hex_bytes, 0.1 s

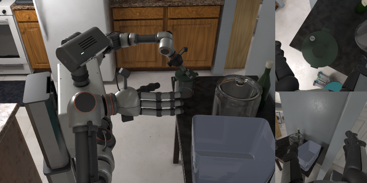R 63 482 614, 94 7 33, 34 -28 -90, 126, tips 0 -75 145, 23 74 147, 0 74 147, -23 74 147. L 255 941 1430, 52 83 21, 38 0 -93, 126, tips 0 102 126, 23 -102 129, 0 -102 129, -23 -102 129. Base. Camera 1123, -2 61 79, 100 3 0

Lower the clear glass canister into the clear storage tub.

8008008008008008000008008008008008008008008008008008008007E37FE8658008008000008007C782B80084882C80084682C800845829800800800
